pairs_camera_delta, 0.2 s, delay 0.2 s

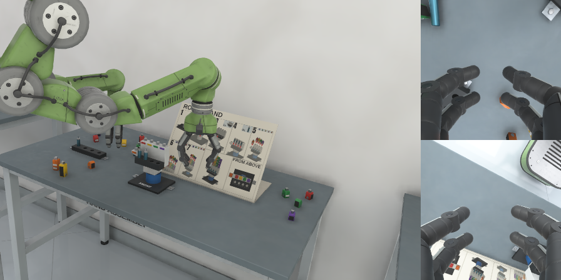R -37 60 1104, -8 93 35, -100 -8 -3, 48, tips 19 -32 146, 18 32 147, -18 32 147, -18 -32 146. L -387 10 1522, -8 93 36, 10 37 -93, 26, tips 18 21 147, 18 -21 147, -18 -21 147, -18 21 147. Base. Camera 1442, 9 -93 -35

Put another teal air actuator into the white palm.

R: position x=+6 y=+3 z=+6 rotation rx=-0.3 ry=-0.1 rz=+0.3 grip=-1 thumb thumb_x=-1 thumb_y=+0 thumb_z=+0 index index_x=+0 index_y=+0 index_z=+0 middle middle_x=+0 middle_y=+0 middle_z=+0 ring ring_x=+0 ring_y=+1 ring_z=+0 | L: position x=+5 y=+3 z=+6 rotation rx=-0.3 ry=-0.1 rz=+0.3 grip=+1 thumb thumb_x=+0 thumb_y=+1 thumb_z=+0 index index_x=+0 index_y=-1 index_z=+0 middle middle_x=+0 middle_y=+0 middle_z=+0 ring ring_x=+0 ring_y=+0 ring_z=+0 | base forward=+78 left=-24 turn_left=+0.0
